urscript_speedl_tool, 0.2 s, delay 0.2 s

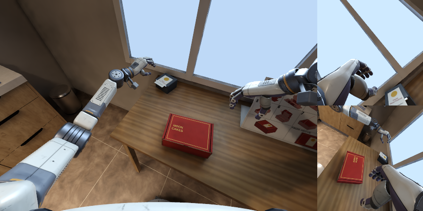R 312 373 290, 9 99 -8, -74 12 66, 69, tips 15 5 125, 21 89 125, 4 89 125, -13 89 122, -27 90 109. L -43 446 650, 54 64 55, -44 77 -46, 35, tips 15 -22 124, 21 -72 126, 4 -72 126, -12 -72 122, -28 -74 109. Base. Head 0 50. Camera 675, 0 77 64, 100 0 0

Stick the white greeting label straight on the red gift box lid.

speedl(in_tool([0.000, 0.009, 0.079, 0.00, 0.00, 0.00]), a=5) # right
rq_move(72) # right
set_thumb([0.000, 0.000, 0.000]) # right
set_index([0.000, 0.000, 0.000]) # right
set_middle([0.000, 0.000, 0.000]) # right
set_ring([0.000, 0.000, 0.000]) # right
set_little([0.000, 0.000, 0.000]) # right
speedl(in_tool([0.001, 0.066, 0.055, 0.00, 0.00, 0.00]), a=5) # left
rq_move(162) # left
set_thumb([0.000, 0.000, 0.000]) # left
set_index([0.000, 0.000, 0.000]) # left
set_middle([0.000, 0.000, 0.000]) # left
set_ring([0.000, 0.000, 0.000]) # left
set_little([0.000, 0.000, 0.000]) # left
set_base([0.000, 0.000, 0.00])
set_head([0.00, 0.00])
